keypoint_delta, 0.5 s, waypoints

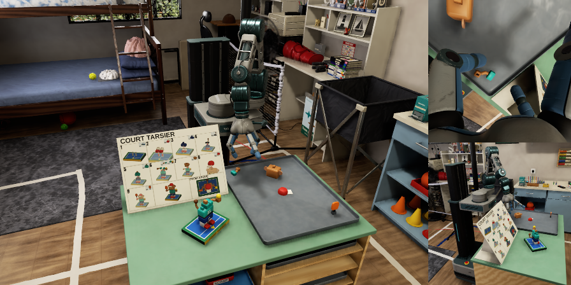R 130 704 1217, 7 97 -23, -91 -3 -40, 65, tips 0 -42 158, 124 0 138, 0 42 158, -124 0 138. Base. Camera 839, 0 47 88, 100 0 0

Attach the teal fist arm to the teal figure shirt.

R487532552493506528495502504t500500500i500500500m500500500r500500500 B500500500
